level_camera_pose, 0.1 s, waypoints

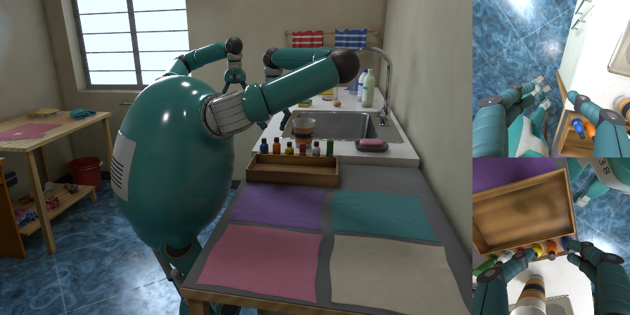R 118 361 1292, -1 100 0, -91 -1 42, 50, tips 0 -35 146, 12 33 146, -12 32 146. L -13 331 1553, 0 100 2, 100 0 -7, 50, tips 0 34 145, 12 -33 147, -12 -33 147. Base. Camera 524, -1 35 94, 100 4 0
R530590573499600500409499542050t500500500i500500500m500500500 L497583638500600502600500493050t500500500i500500500m500500500 B500500500

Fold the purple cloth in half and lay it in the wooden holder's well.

R531590571499600500402499520049t500501499 L500584630500600501600499508049t500501501
